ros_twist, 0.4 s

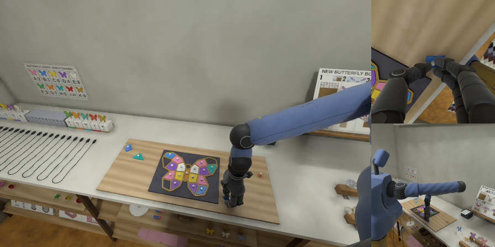R 452 -332 40, 0 0 -100, -100 -2 0, 3, tips 0 -14 176, 15 12 178, -15 11 178. Head -17 38. Camera 137 -33 786, 75 -23 -62, -29 -96 0

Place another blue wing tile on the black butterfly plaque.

twist: {linear: {x: 0.000, y: -0.003, z: 0.015}, angular: {x: 0.00, y: 0.00, z: 0.00}}
gripper: {position: 0.000}
thumb: {thumb_x: 0.000, thumb_y: 0.000, thumb_z: 0.000}
index: {index_x: 0.000, index_y: 0.000, index_z: 0.000}
middle: {middle_x: 0.000, middle_y: 0.000, middle_z: 0.000}
head: {pan: 0.00, tilt: 0.00}
